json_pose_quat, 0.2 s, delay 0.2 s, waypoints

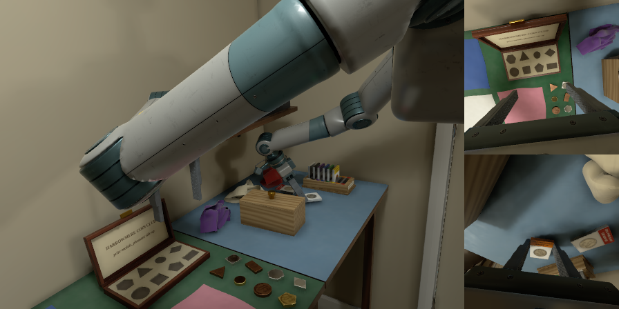R 547 -447 25, -36 -34 -87, 68 -73 1, 59. L 615 122 216, 0 0 -100, 0 -100 0, 128. Base. Camera 8 659 589, 59 -75 -30, -80 -60 -8
{"right": {"position": [0.547, -0.447, 0.025], "rotation": [0.097, 0.899, 0.354, -0.239], "gripper": 0.059}, "left": {"position": [0.615, 0.122, 0.216], "rotation": [0.000, -1.000, 0.000, 0.001], "gripper": 0.128}, "base": [0.000, 0.000, 0.000]}

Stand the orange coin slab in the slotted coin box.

{"right": {"position": [0.487, -0.463, 0.048], "rotation": [0.091, 0.916, 0.338, -0.196], "gripper": 0.053}, "left": {"position": [0.614, 0.122, 0.217], "rotation": [0.000, -1.000, 0.000, 0.000]}}
